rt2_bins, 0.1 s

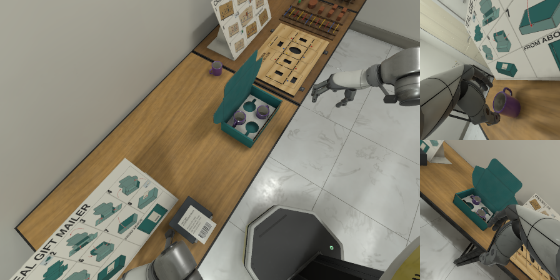R 488 -300 933, 0 0 -100, 87 49 0, 66, tips 12 10 134, 25 92 136, 6 92 136, -11 43 71. L 374 567 815, -21 34 -92, -35 -90 -25, 65, tips 12 -11 134, 25 -92 136, 7 -92 135, -11 -44 71. Base. Camera 368 272 1548, 36 -20 -91, -56 -83 -4

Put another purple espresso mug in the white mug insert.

0 128 128 128 128 128 128 92 128 128 128 128 128 128 128 128 128 128 128 128 128 128 122 128 128 127 95 128 128 128 128 128 128 128 128 128 128 128 128 128 128 128
